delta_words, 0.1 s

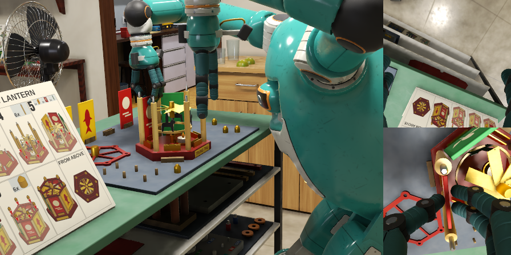R -131 293 1434, 7 100 -5, 84 -8 -53, 7, tips 0 -11 146, 12 12 146, -12 12 147. L 17 191 903, 0 100 -1, -9 -1 -100, 126, tips 0 75 145, 12 -74 147, -12 -74 147. Base. Camera 445, -1 26 97, 100 4 0

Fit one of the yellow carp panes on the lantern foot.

R right 0 open 5t500495500i500502501m500503500 B500500500
